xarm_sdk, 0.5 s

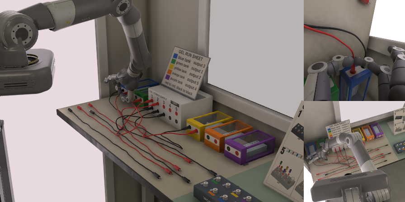R 427 571 821, -31 53 -79, -39 68 62, 0, tips 0 -13 158, 30 95 176, 0 8 161, -30 95 176. Base. Camera 293 -1493 1590, 13 92 -36, 99 -14 -1
arm.set_servo_cartesian([426.6, 570.7, 820.6, 141.8, -0.3, -150.2])
arm.set_gripper_position(0)
arm.move_thumb(0.0, -13.4, 158.3)
arm.move_index(30.3, 95.2, 175.8)
arm.move_middle(0.0, 7.9, 160.6)
arm.move_ring(-30.3, 95.0, 176.0)
base.move(0.0, 0.0, 0.0)

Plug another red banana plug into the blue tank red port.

arm.set_servo_cartesian([443.5, 575.2, 823.4, 142.0, 0.8, -150.5])
arm.move_thumb(0.0, -5.3, 154.0)
arm.move_index(30.3, 94.9, 176.0)
arm.move_middle(0.0, -4.2, 153.2)
arm.move_ring(-30.3, 94.3, 175.9)
